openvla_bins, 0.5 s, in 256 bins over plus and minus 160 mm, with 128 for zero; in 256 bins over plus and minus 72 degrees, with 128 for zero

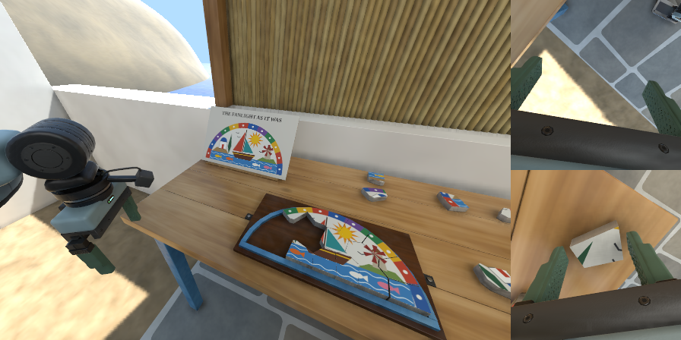R 646 347 190, 0 84 55, 31 52 -80, 65. L -277 143 354, 0 84 55, 16 54 -83, 110. Base. Camera 425, 0 -84 -55

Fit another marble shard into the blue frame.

128 128 128 128 128 128 62 128 128 128 128 128 128 255 128 128 128
